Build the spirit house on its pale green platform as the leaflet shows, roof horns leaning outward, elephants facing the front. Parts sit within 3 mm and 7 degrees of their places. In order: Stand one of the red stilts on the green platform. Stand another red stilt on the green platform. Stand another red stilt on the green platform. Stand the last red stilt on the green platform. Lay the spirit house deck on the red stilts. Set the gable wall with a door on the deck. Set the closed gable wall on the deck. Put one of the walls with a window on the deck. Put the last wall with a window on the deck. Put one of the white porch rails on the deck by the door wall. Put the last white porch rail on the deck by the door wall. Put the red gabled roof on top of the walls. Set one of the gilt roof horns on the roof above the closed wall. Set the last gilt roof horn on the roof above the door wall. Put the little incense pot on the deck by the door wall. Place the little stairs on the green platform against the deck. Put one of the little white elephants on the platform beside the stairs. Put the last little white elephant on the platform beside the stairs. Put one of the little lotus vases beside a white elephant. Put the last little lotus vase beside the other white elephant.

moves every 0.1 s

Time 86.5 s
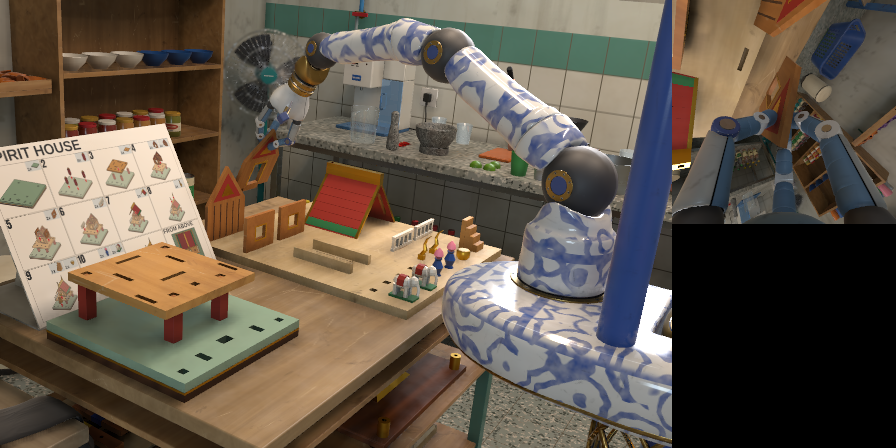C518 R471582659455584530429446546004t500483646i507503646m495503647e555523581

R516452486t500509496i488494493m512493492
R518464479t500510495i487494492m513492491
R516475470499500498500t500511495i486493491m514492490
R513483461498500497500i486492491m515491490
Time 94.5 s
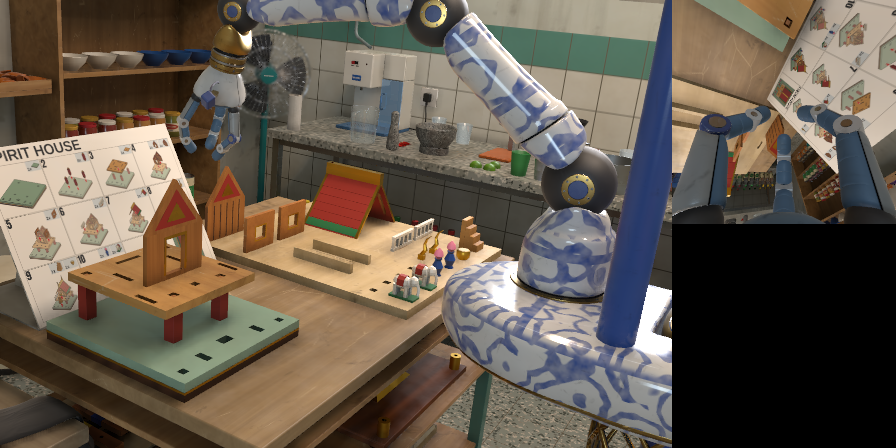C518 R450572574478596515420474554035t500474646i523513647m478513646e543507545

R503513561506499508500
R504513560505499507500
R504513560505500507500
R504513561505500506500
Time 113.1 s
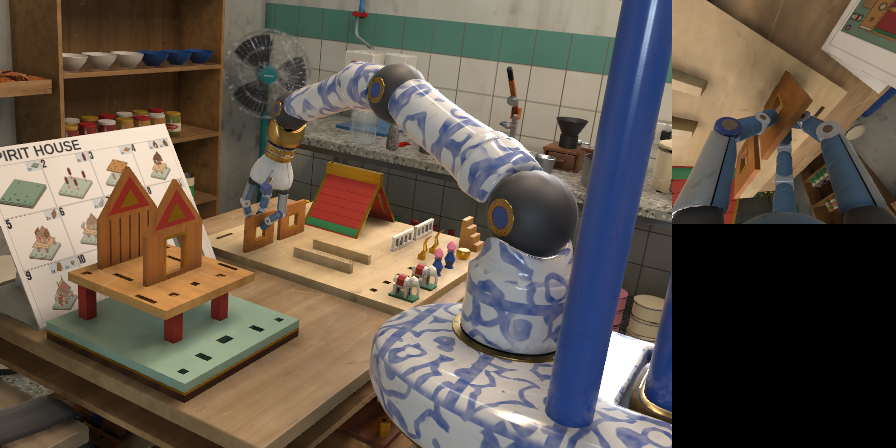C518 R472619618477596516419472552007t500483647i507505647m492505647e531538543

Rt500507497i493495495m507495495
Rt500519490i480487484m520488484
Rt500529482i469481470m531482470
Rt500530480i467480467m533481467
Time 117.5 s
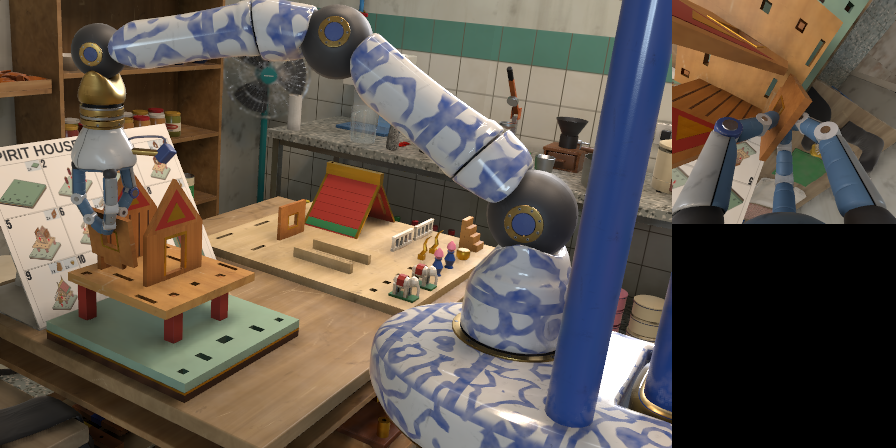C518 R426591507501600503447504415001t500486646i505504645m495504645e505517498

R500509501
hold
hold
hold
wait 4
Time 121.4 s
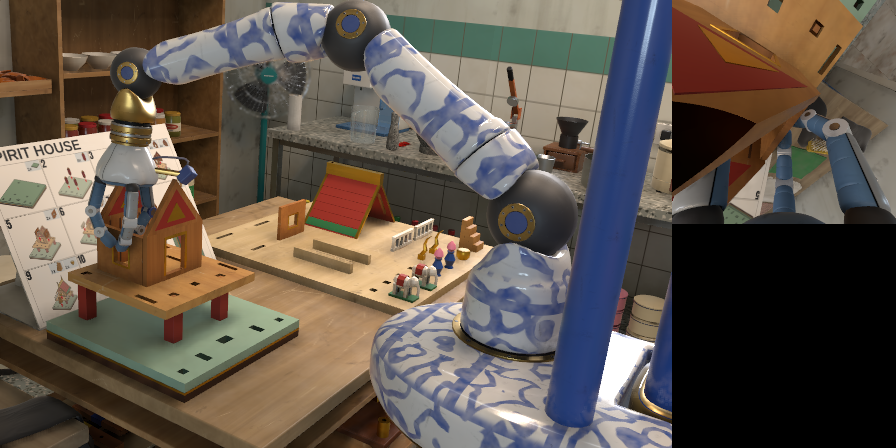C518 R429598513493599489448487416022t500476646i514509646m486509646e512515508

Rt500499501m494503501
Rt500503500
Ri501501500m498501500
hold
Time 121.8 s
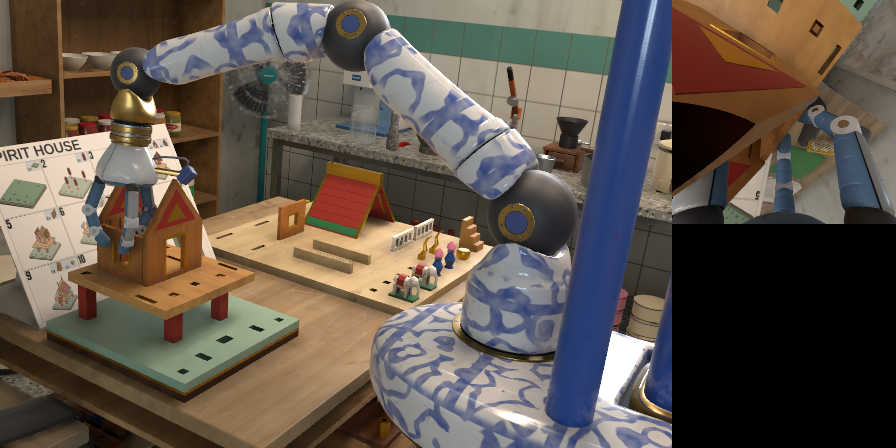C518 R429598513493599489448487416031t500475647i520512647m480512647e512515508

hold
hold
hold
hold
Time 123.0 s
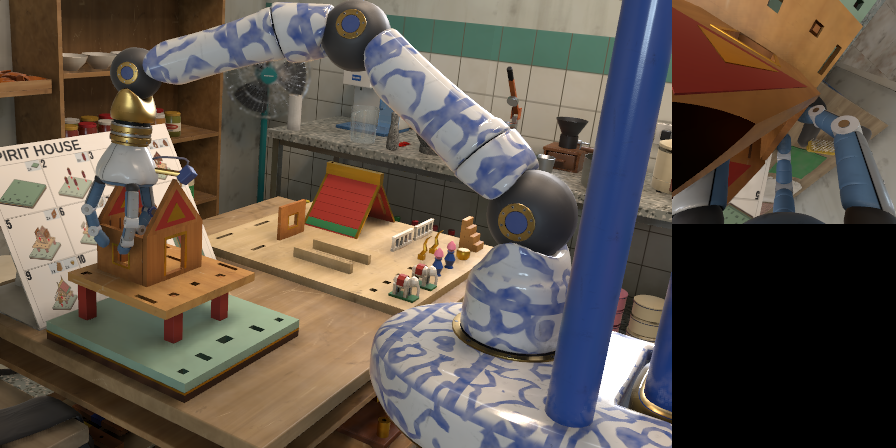C518 R429598513493599489448487416032t500476647i520512647m479512647e512515508

R500488500
R501475500
R502464502
R504459505
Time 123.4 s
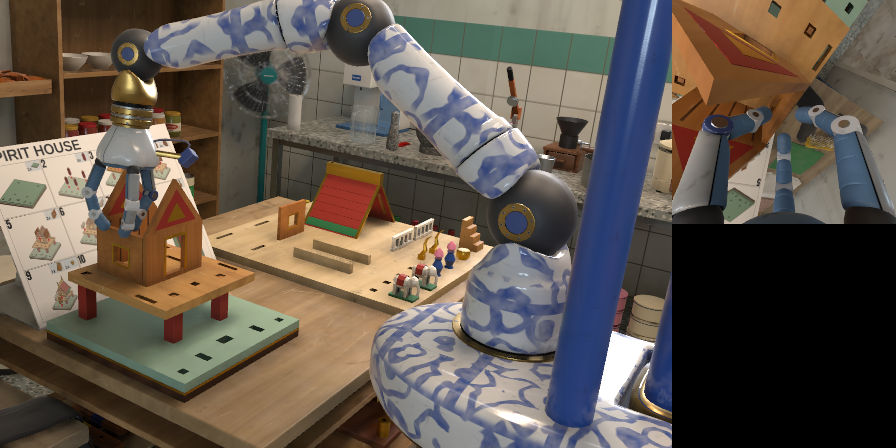C518 R429589513493599489448487416032t500476647i520512647m479512647e513513507

R508454513500502500500
R514452521500504500500
R520458530501510499500
R523468537501515499500
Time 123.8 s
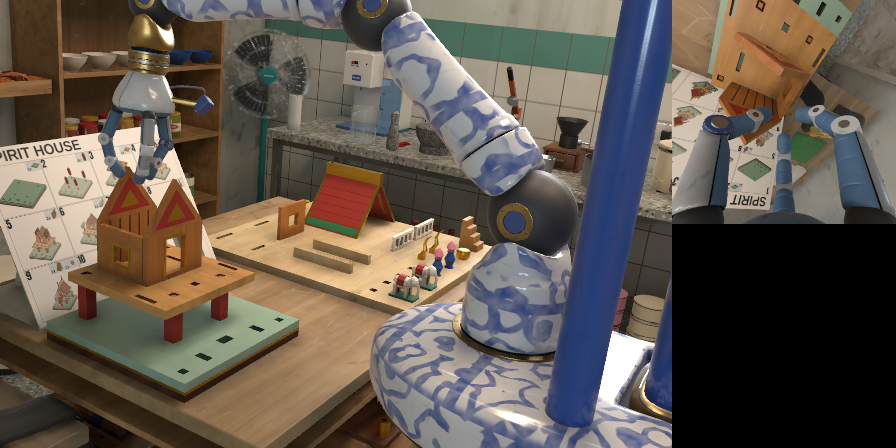C518 R435570521492599491442488420032t500476647i520512647m479512647e518507508

R525480543501521500500
R527492547501524500500
R527504550501527500500
R525514551502528501500
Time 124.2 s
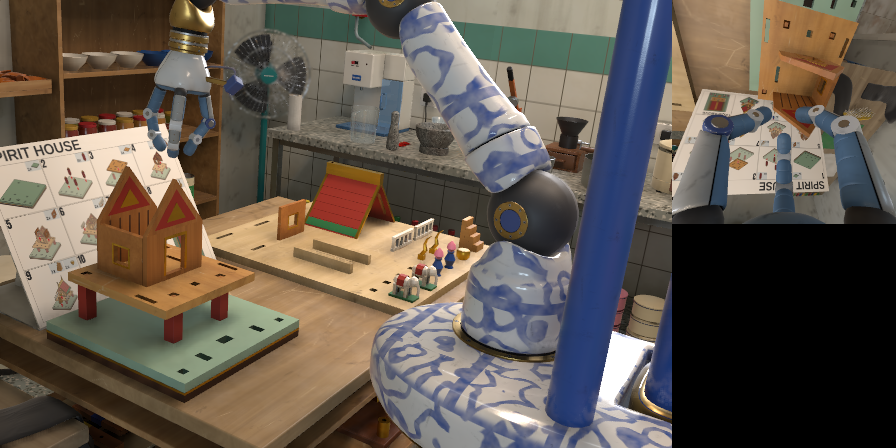C518 R445566541489599495419488443032t500476647i520512647m479512647e526503511

R523522551502529501500
R521527550501530502500
R519530549501530503500
R518533548501529503500
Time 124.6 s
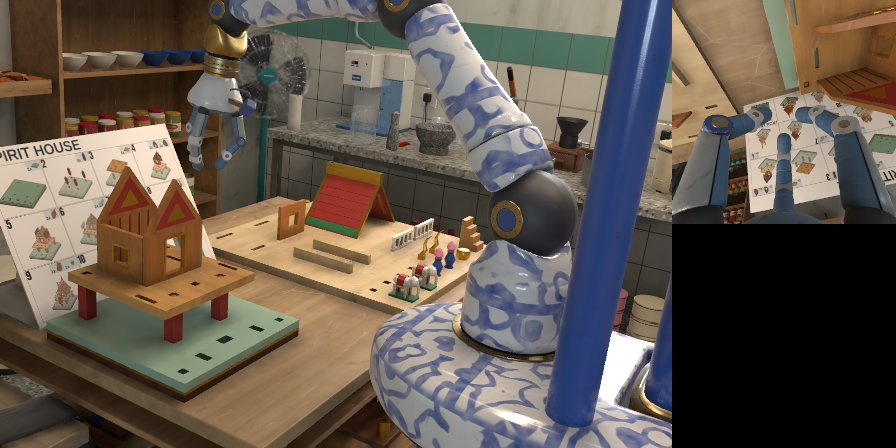C518 R454577562486599502403486482032t500476647i520512647m479512647e530504517

R516533547501528503500
R514534547500527504500
R514534548500526504500
R513534548500525504500
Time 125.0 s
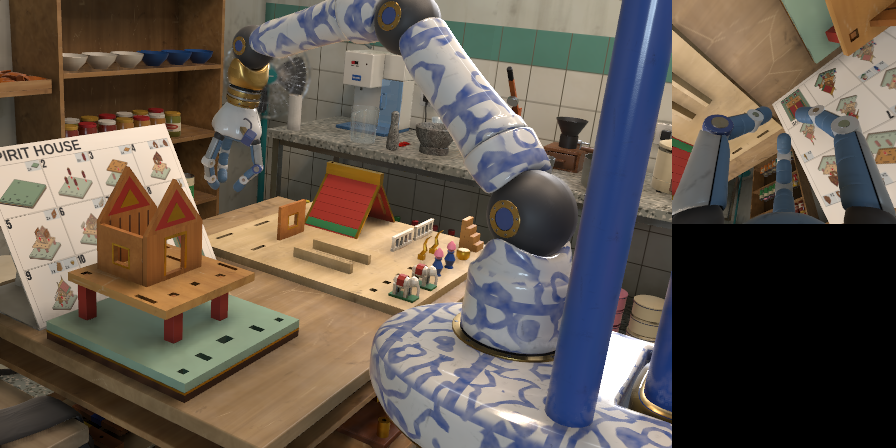C518 R460591582483598507404482521032t500476647i520512647m479512647e530511525

R512533547500523504500
R510531546500522505500
R508525537501517504500
R506518526501512503500
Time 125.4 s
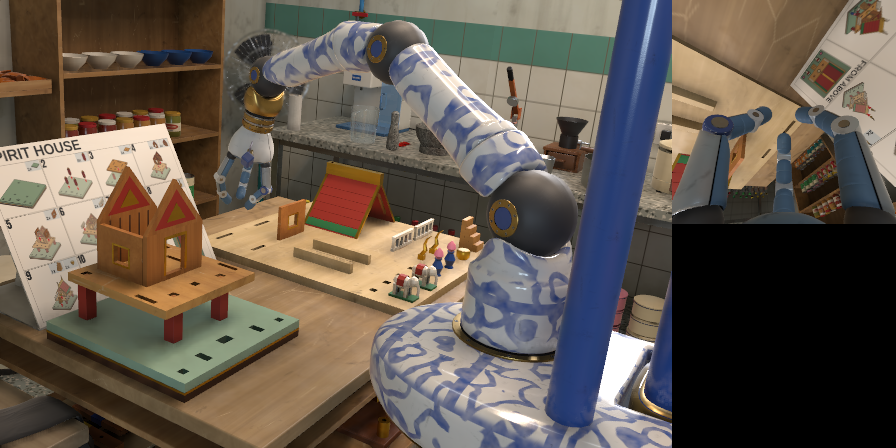C518 R464604601481597513416477549032t500476647i520512647m479512647e528523533

R502509513
hold
R500500500500500500500
hold
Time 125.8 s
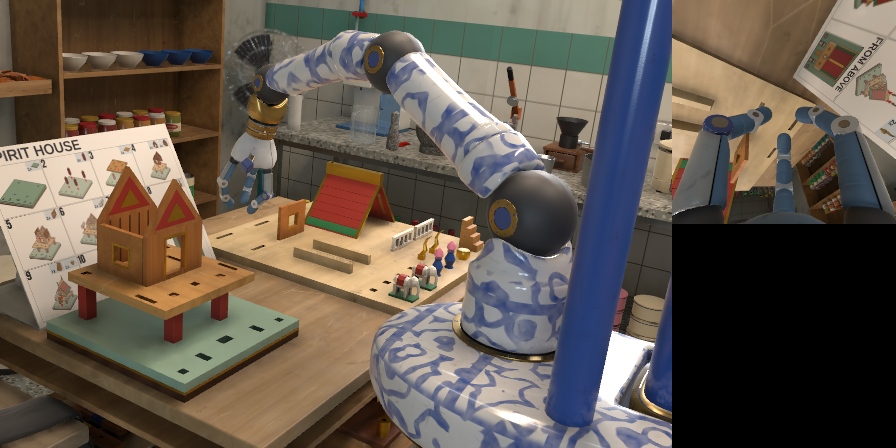C518 R464606604480597514419476553032t500476647i520512647m479512647e528526535

hold
R499499500 B500499500
B500493500
B500483500
B500471500
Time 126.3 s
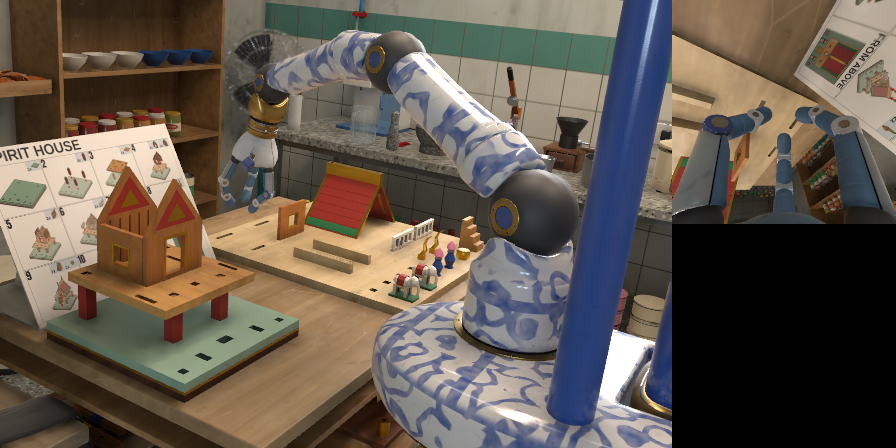C518 R466606606480597514419476553032t500476647i520512647m479512647e529526537

B501461500
B501453500
B501448501
B500446501
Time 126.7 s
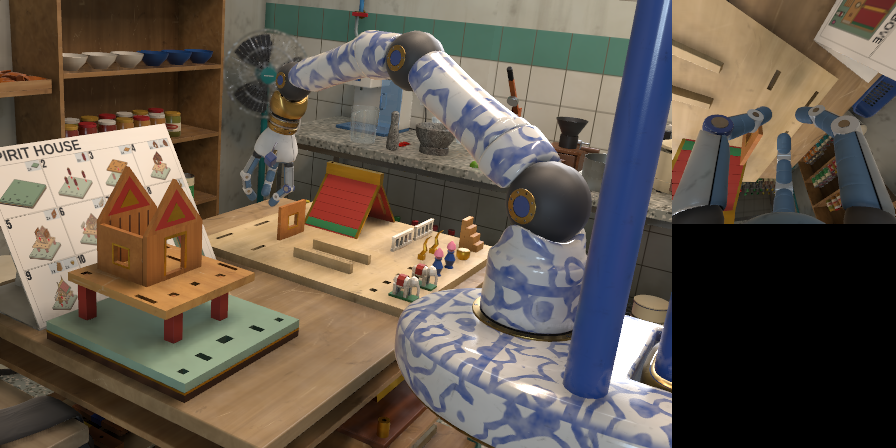C518 R475606622480597514419476553032t500476647i520512647m479512647e539526553

B500449500
B500454500
B501462500
B501472500
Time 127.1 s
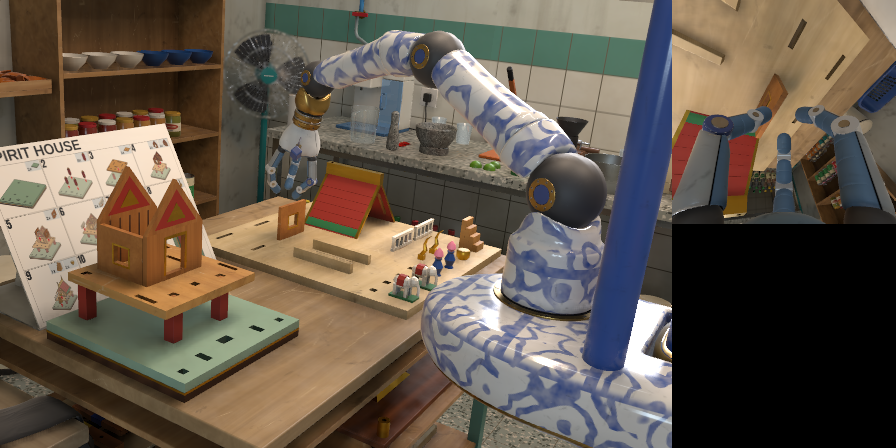C518 R486606639480597513419476553032t500476647i520512647m479512647e549526570

B500483500
hold
hold
hold
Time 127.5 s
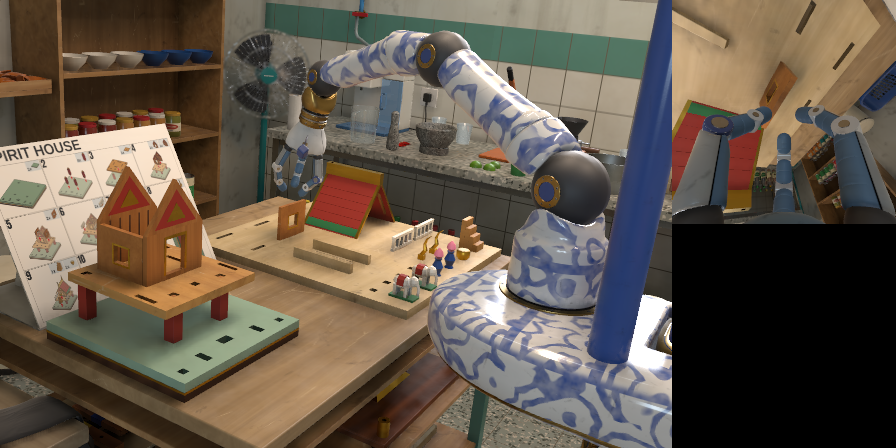C518 R488606642480597514419476553032t500476647i520512647m479512647e551526573

hold
hold
hold
R499506499
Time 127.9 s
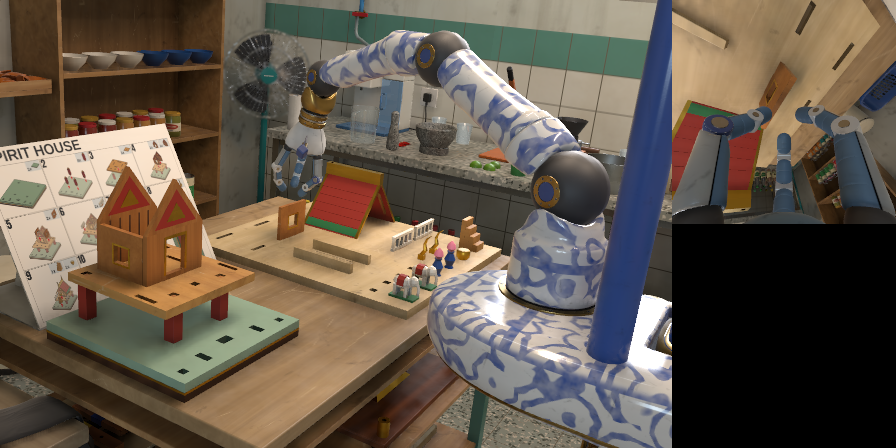C518 R488606642480597514419476553032t500476647i520512647m479512647e551526573

R499512499
R499511499
R500505499
R500502499
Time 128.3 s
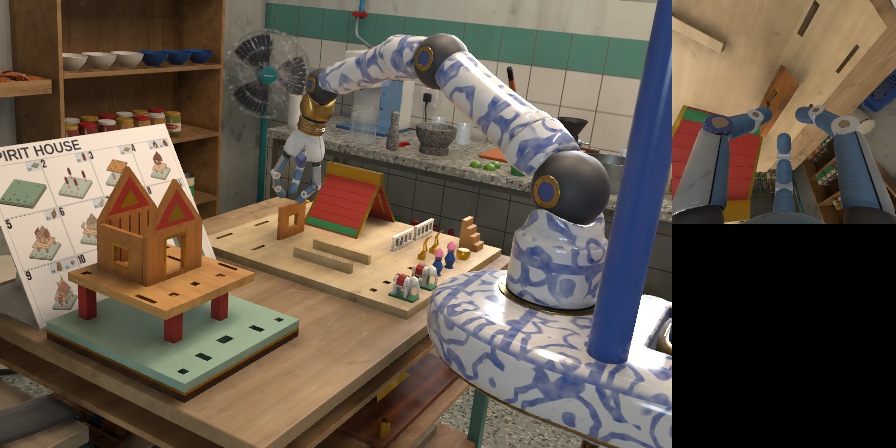C518 R487610642480597514419476553032t500476647i520512647m479512647e551527573

hold
hold
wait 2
R500505500
R500510501
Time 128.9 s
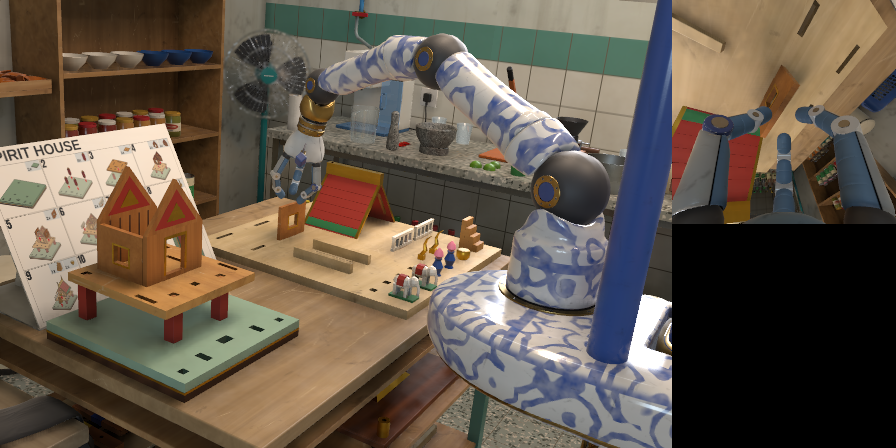C518 R487610642480597514419476553032t500476647i520512647m479512647e551527574

R500514501501500500500
R500515501
R500515500
R500514500
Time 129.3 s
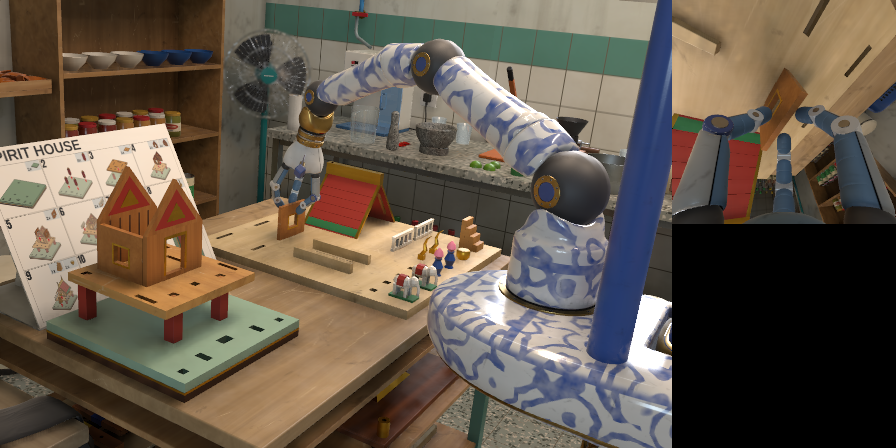C518 R487617642480597514419475552032t500476647i520512647m479512647e550530574

R500510500
hold
hold
Rt500503500i497498500m502499500
Rt500505500i495497500m504497500
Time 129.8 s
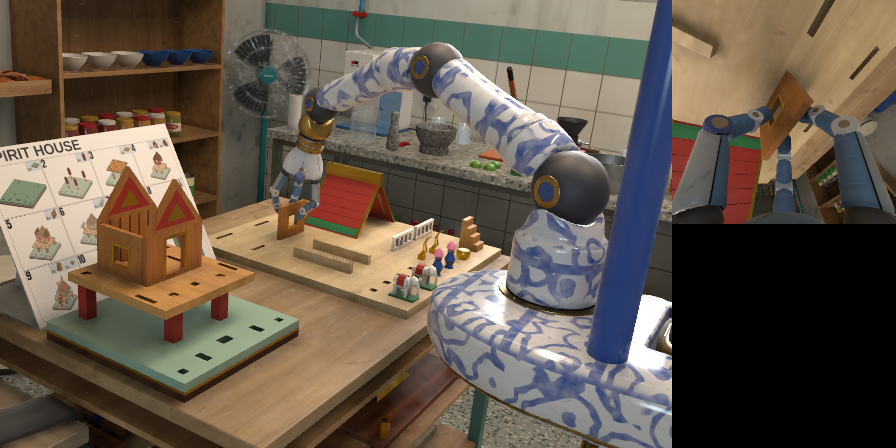C518 R487619642480597514419475552031t500476647i520512647m479512647e550531575

Rt500505500
Rt500505500i495497500m504497500
Rt500505500i495497500m504498500
Rt500505500i495497500m505498500
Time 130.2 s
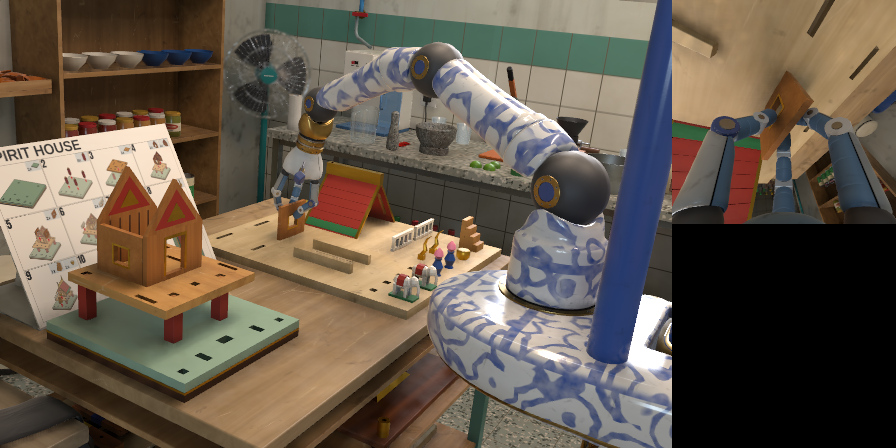C518 R487619642480597514419475552019t500483647i514508647m484509647e550531575

Rt500505500i495497500m505498500
Rt500505500i495497500m505497500
Rt500500499i494496499m505497500
Ri494495499m505496500
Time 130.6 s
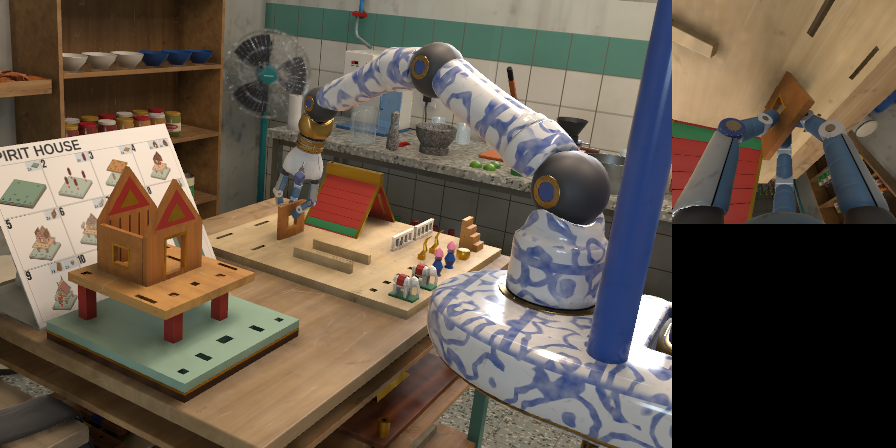C518 R487619642480597514419475552011t500486648i511507648m488508647e550531575

Ri494495498m506496499
Rt500501500i495496499m506496499
Rt500506498i493495496m507495496
Rt500517491i479487484m520488485
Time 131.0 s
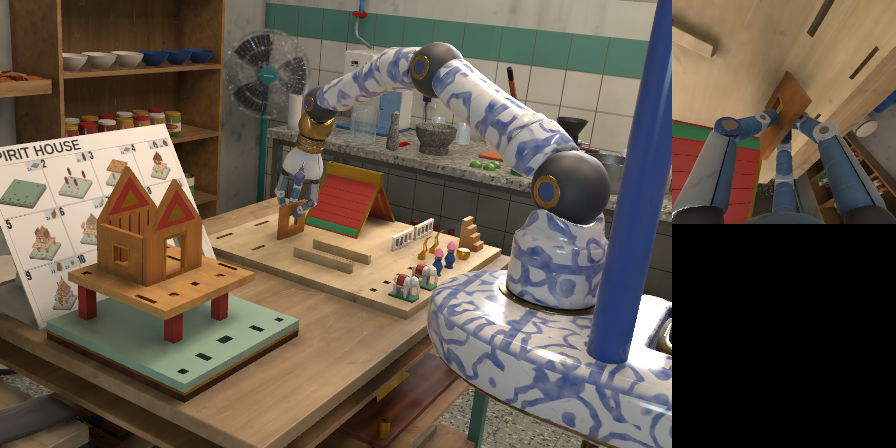C518 R487619642480597514419475552005t500484647i506504648m493504647e550531575

Rt500527483i468481470m531482471
Rt500530480i466480465m533480466
Rm533481467
Rm532481468
Rt500528482i467480466
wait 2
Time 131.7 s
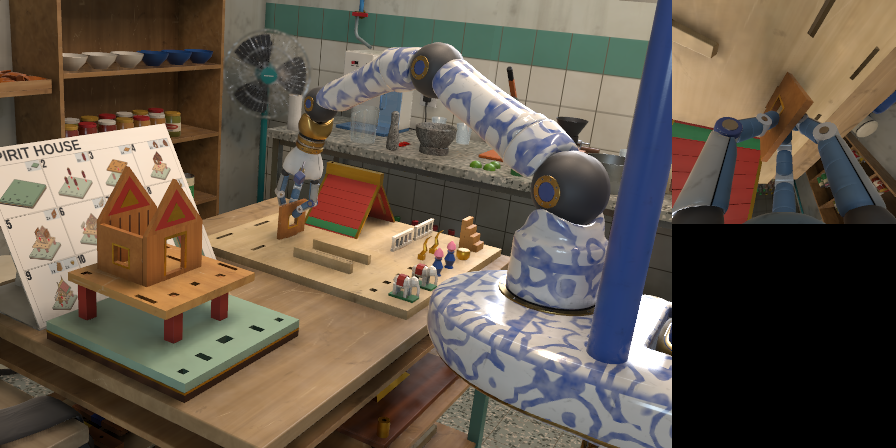C518 R487619642480597514418475552001t500486645i504504646m495504646e550531575

R500493500
R500486500
R499483499
R498484496499502501500
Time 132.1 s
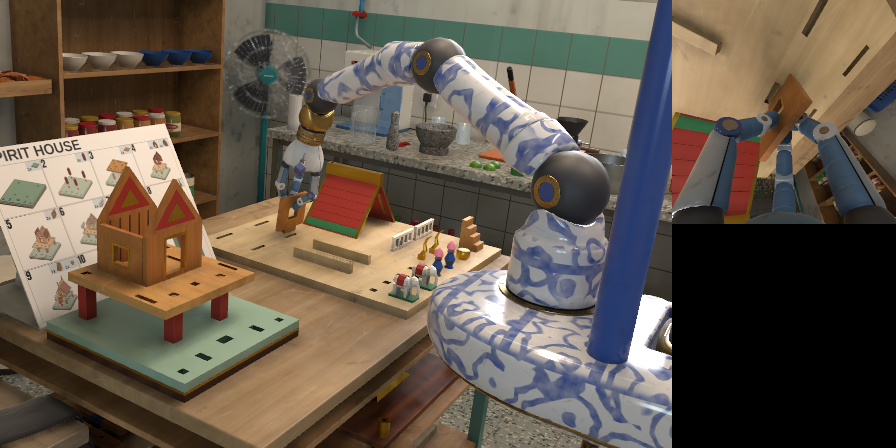C518 R487614642480597514419475553001t500486645i504504646m495504646e550529574

R494484485498506501500
R489483473497510500500
R483481459496514500500
R480481451494517500500
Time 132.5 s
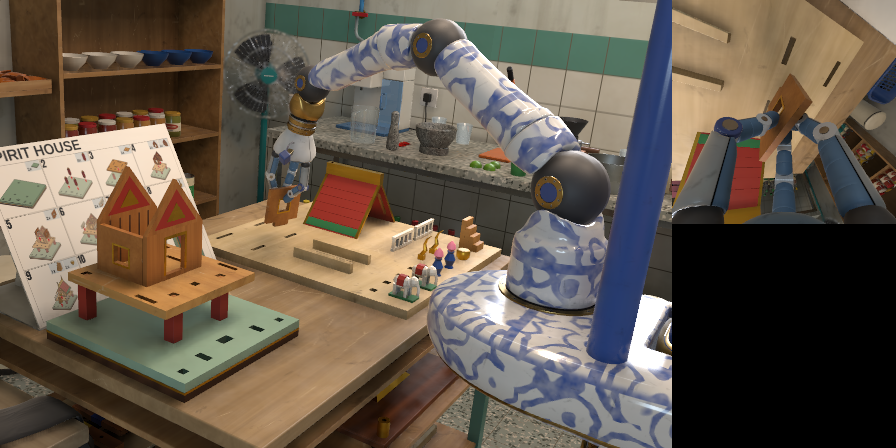C518 R482607629481597513429477566001t500486645i504504646m495504646e548521567

R478481446493521500500
R478482446493523499500
R477483445492525499500
R477485445492527499500
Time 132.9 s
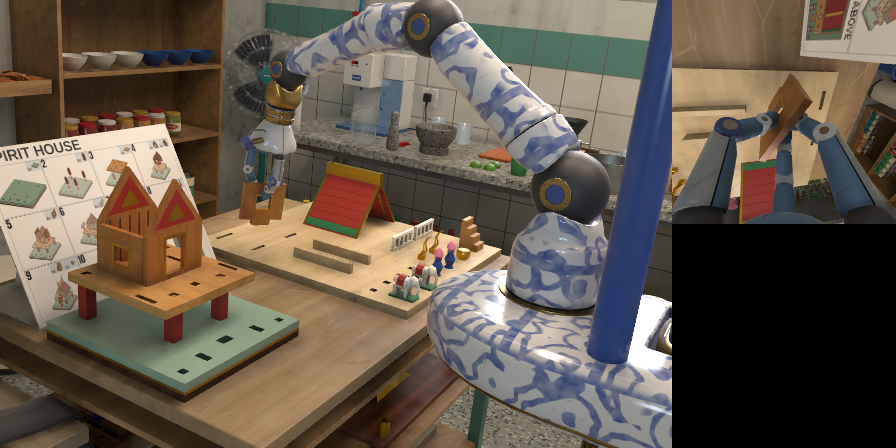C518 R473599606485599509456485588001t500486645i504504646m495504646e543512554

R478488445492530498500
R478489444492531498500
R477490444492532498500
R478492445493532498500
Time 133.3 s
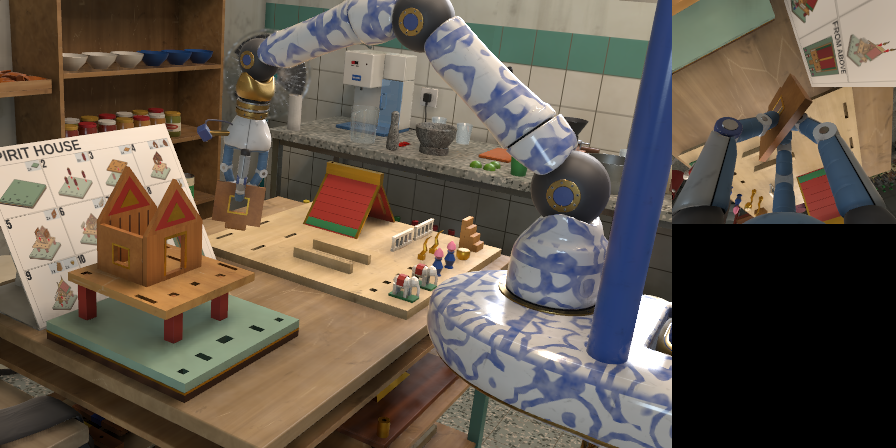C518 R465596585490599504493495600001t500486645i504504646m495504646e537509541

R477492445493531497500
R477491444494529497500
R477490444495526497500
R477489446496523497500
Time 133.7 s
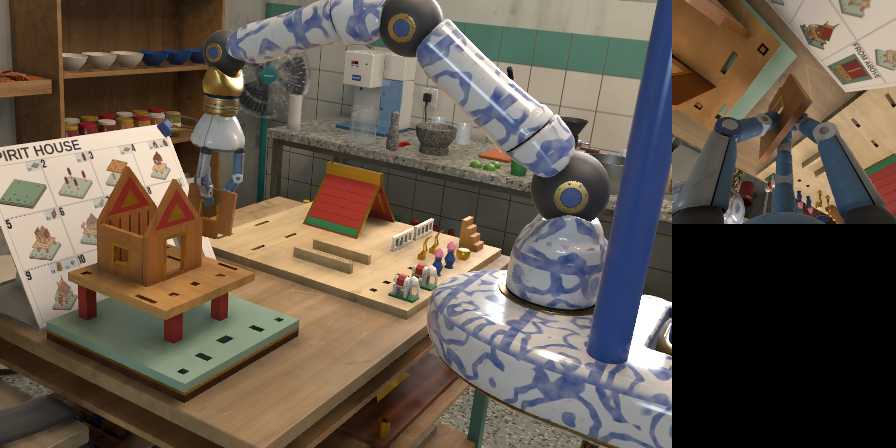C518 R455591559495600499538503593001t500486645i504504646m495504646e532511530

R480490453497518497500
R485494463498513498500
R490501476498508499500
R495506487
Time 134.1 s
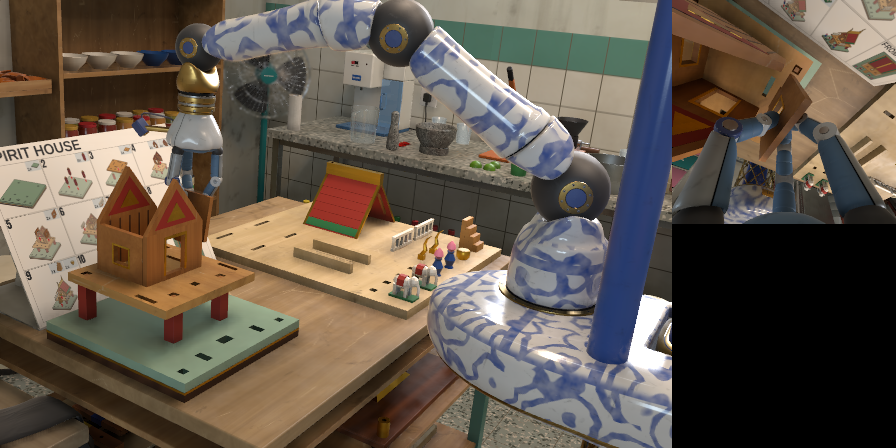C518 R449590545498600497553504585001t500486645i504504646m495504645e528514522

R498508495499501500500
R499505499
R500502500
hold
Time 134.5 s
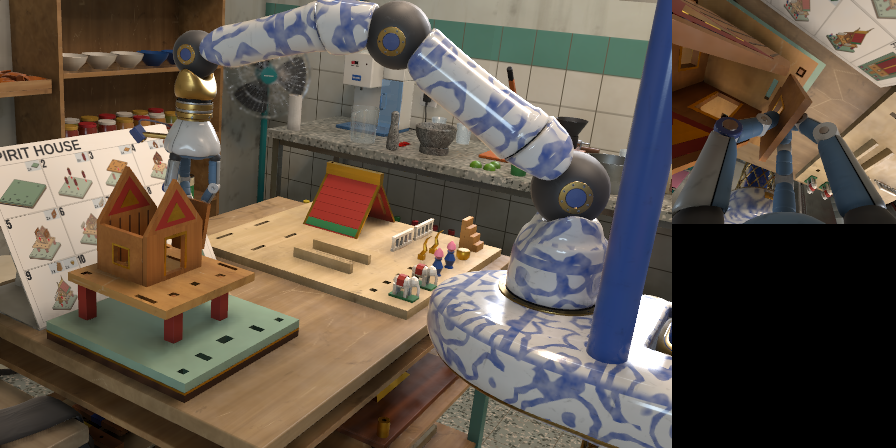C518 R449592544498600496553504585001t500486645i504504646m495504645e527515522

hold
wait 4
R499501500502500499500
R498502499506499497500
R497503497507499496500
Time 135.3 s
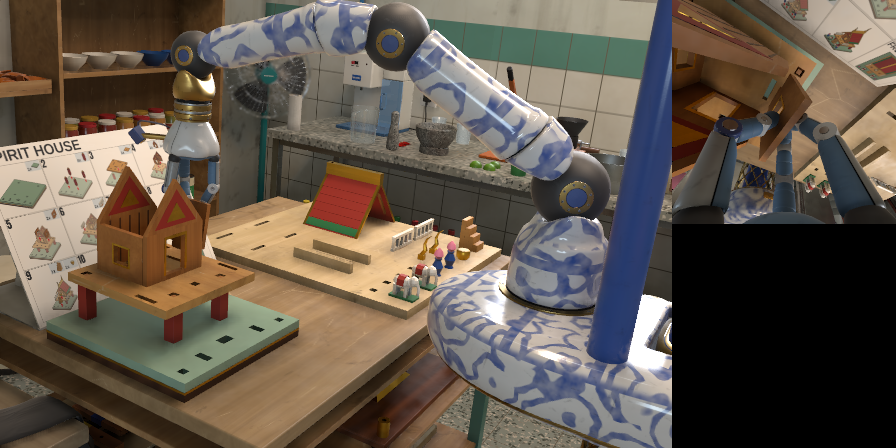C518 R448592544499600500553500585001t500486645i504504646m495504645e526516521

R497503496
R497502496502500499500
R498501496
R497501495
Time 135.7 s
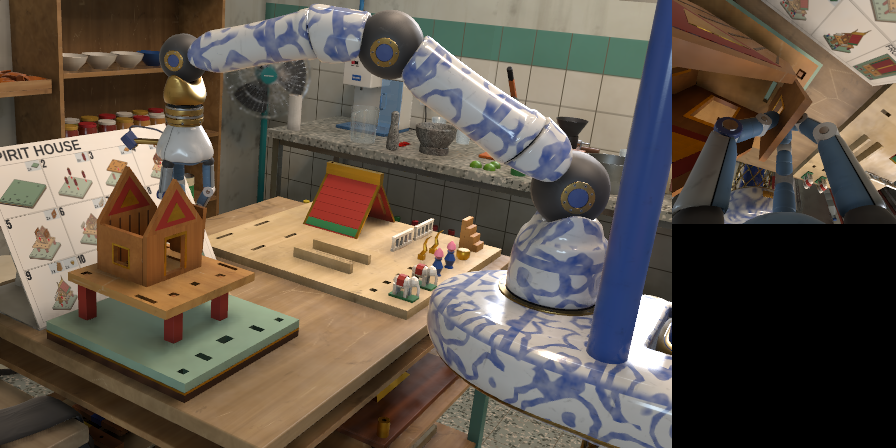C518 R447593542502600505552495585001t500486645i504504646m495504645e524518519

R497501496
R497502496500500499500
R498502495501500499500
R497502495502500499500
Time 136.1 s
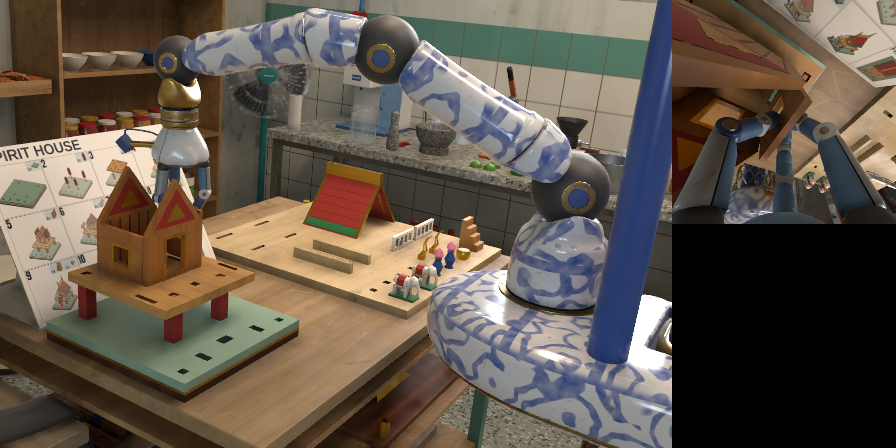C518 R446594540503600505552494585001t500486645i504504646m495504645e523520518

R497502495504500498500
R497503496505500497500
R498503496505500497500
R499504498503500498500
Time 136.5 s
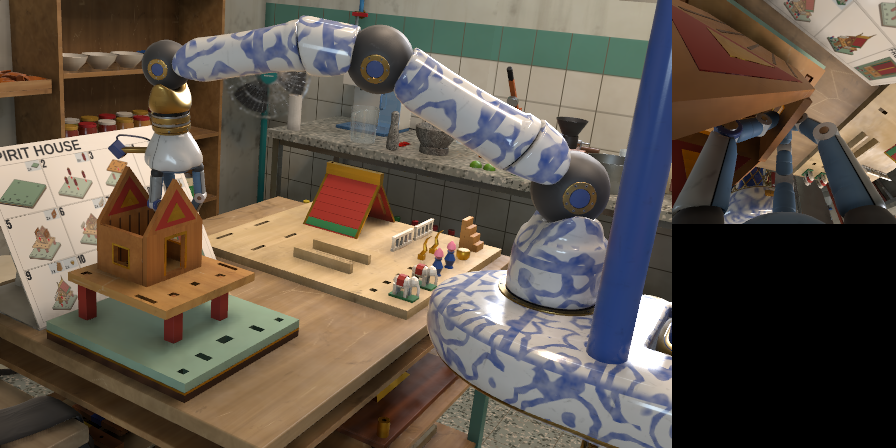C518 R445596539506599511552487584001t500486645i504504646m495504645e520524515

R500505500
R500505500
R500505500
R500504500
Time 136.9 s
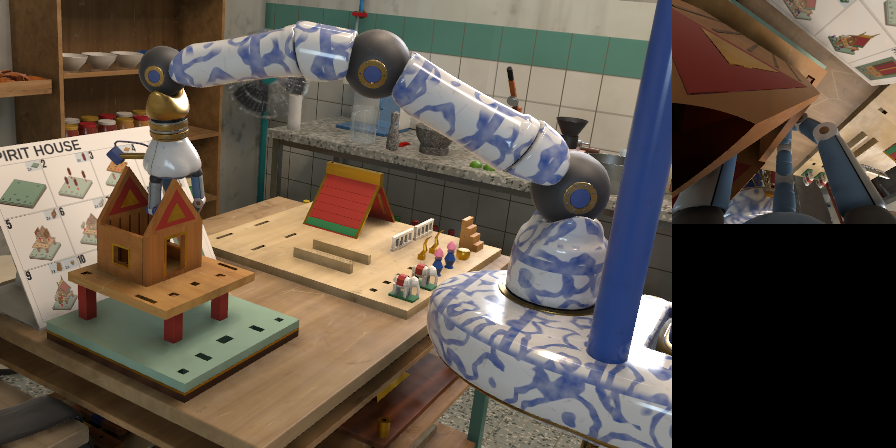C518 R445598539507599512552486584001t500486645i504504646m495504645e520525515

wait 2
Rt500522487i473484477m526485478
Rt500508497i490494494m510494494
Rt500499500i501500500m499500500
Rt500499500i501500500m499500500
R500500500t500499499i501501499m499501499
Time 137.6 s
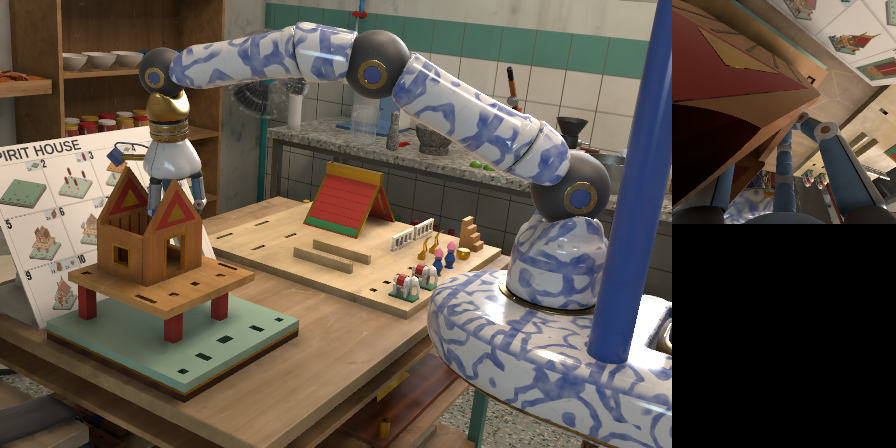C518 R445598539507599512552486584006t500483646i506505647m493505646e520525515

Rt500499499i501501499m499501499
Rt500495500i506503500m494503500
Rt500488500i513507500m488506500
hold
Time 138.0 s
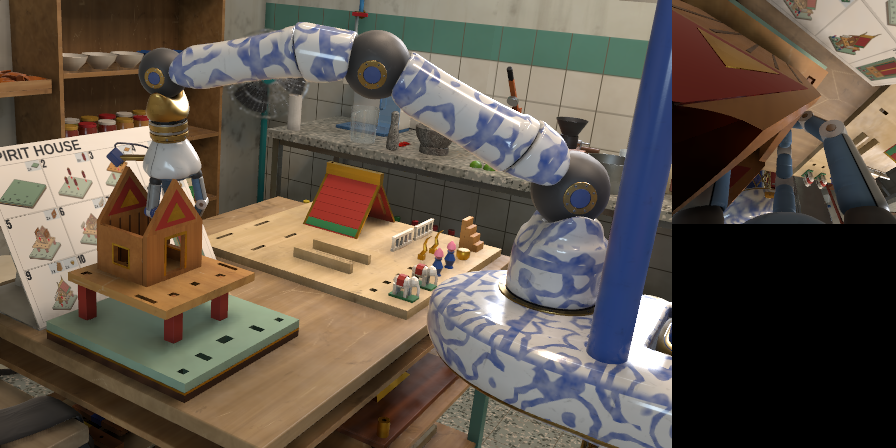C518 R445598539507599512552486584017t500478646i511508646m488507646e520525515

Rt500495500i509504500
Rt500501501m496502501
Rt500504501
Ri501500500
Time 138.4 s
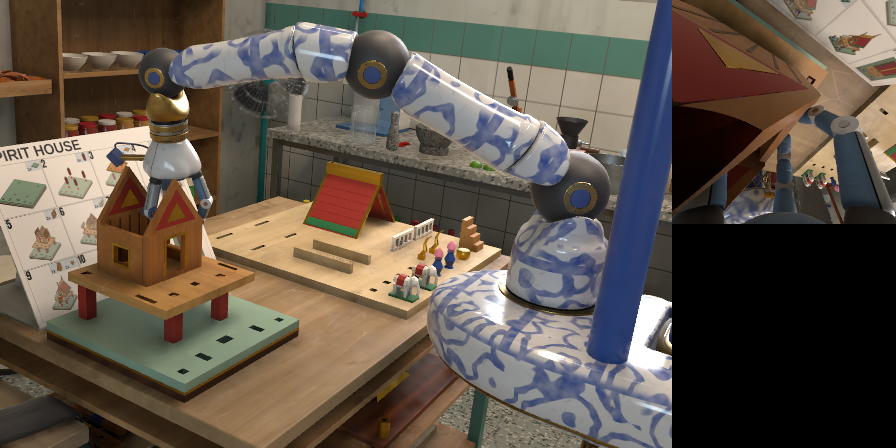C518 R445598539507599512552486584032t500474647i520512646m480512646e520525515

hold
hold
hold
hold
hold
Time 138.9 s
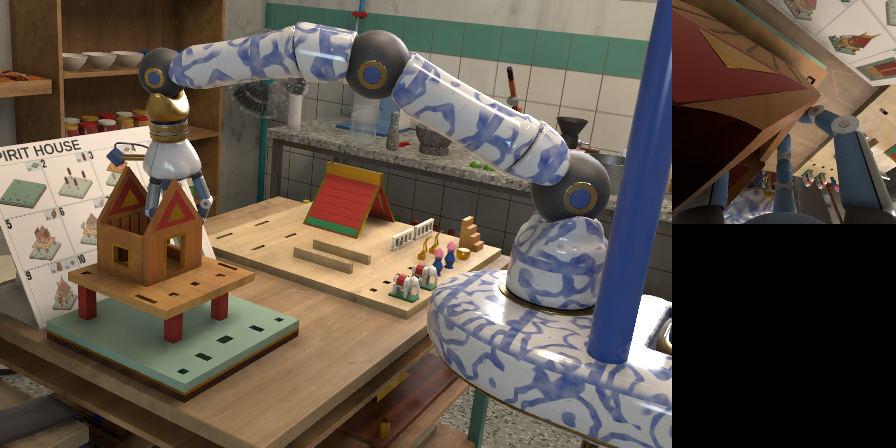C518 R445598539507599512552486584031t500476647i520512646m480512647e520525515

hold
R501488500
R501475500
R500468500
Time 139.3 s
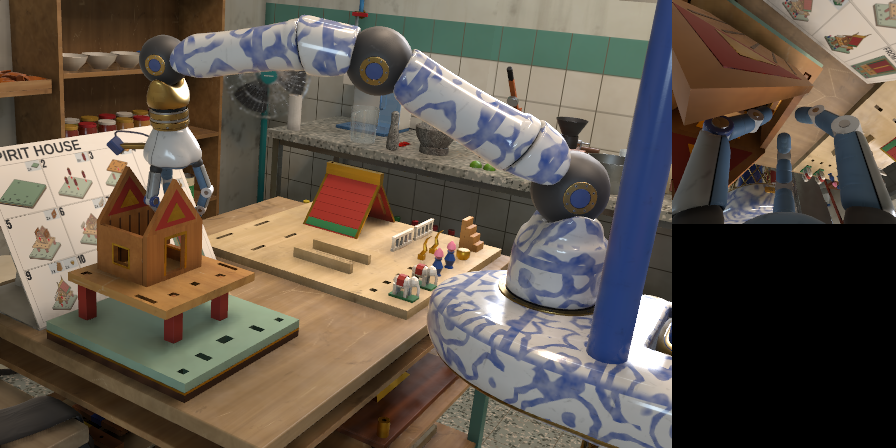C518 R445592539507599512552486584031t500476647i520512646m480512647e520524515

R500469501
R501476502
R504483504
R512492512
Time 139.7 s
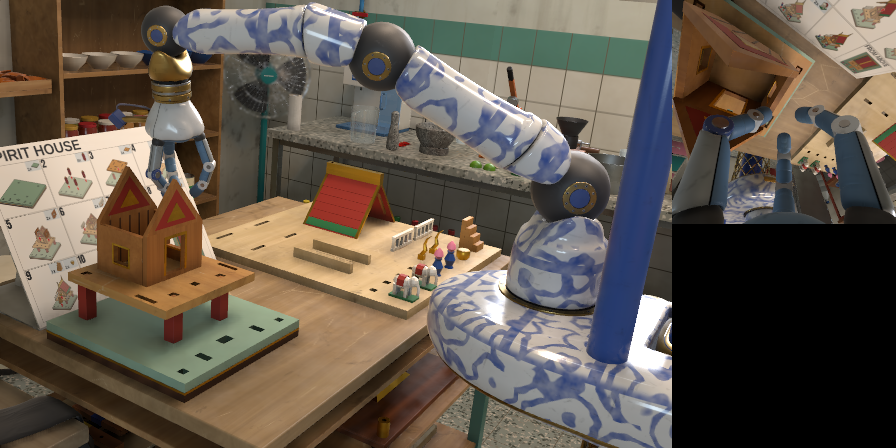C518 R446582540507599512552486584031t500476647i520512646m480512647e521522516

R520500523500499499500
R531504534500497499500
R538507541499494500500
R542508544499490500500
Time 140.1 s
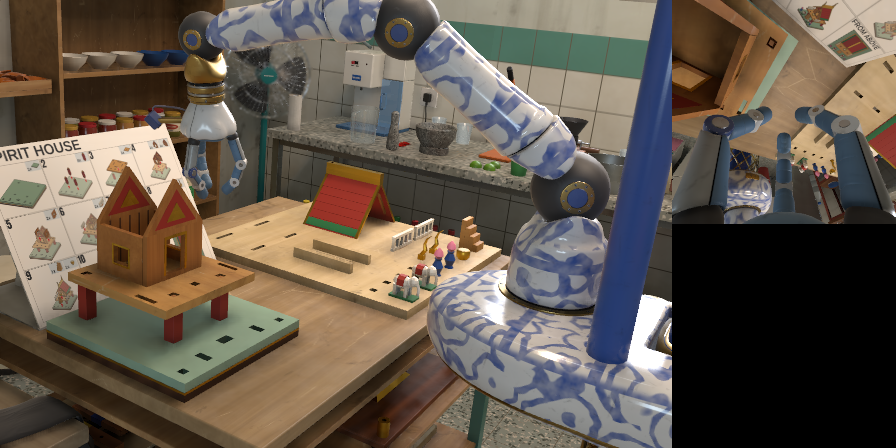C518 R459585555506599512547487587031t500476647i520512646m480512647e529511519

R543509545498486499500
R543510544498483499500
R543511543498481499500
R544511542498480499500
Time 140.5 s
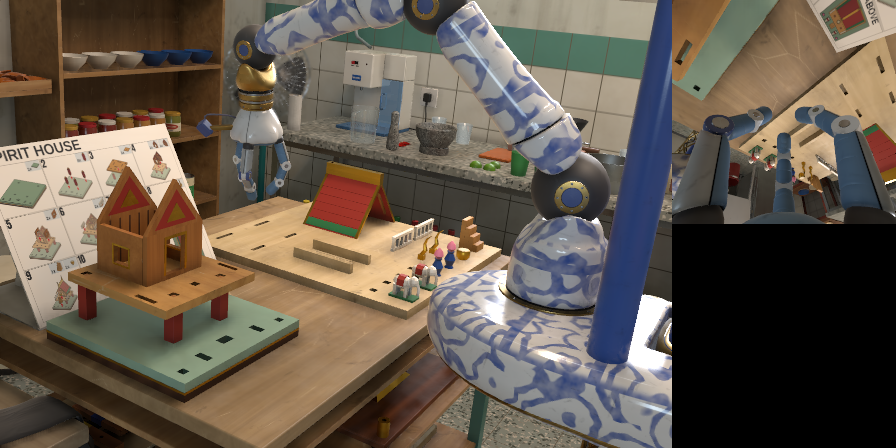C518 R477589573505599510523489597031t500476647i520512646m480512647e539502527

R544512542497479498500
R544512541497477498500
R544513541497476499500
R545514540498475500500
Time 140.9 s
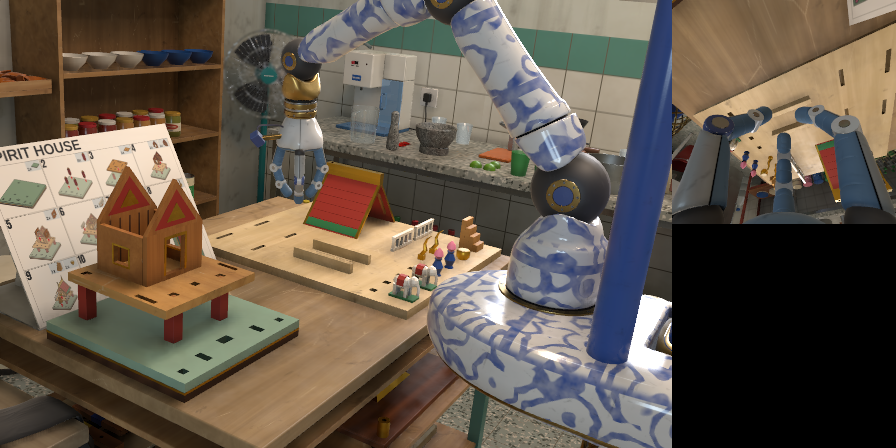C518 R495595591504600507490493599031t500476647i520512646m480512647e548498537

R545515540498475499500
R545515539498474499500
R546516539497474500500
R547517539497474500500
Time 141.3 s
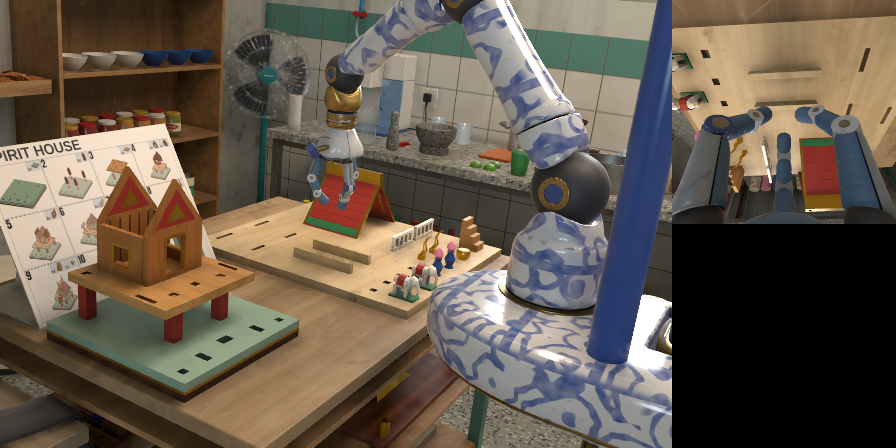C518 R514602607502600504455497589031t500476647i520512646m480512647e556498548

R545518538498475500500
R545519538499475500500
R546519538499476500500
R545520538498478501500
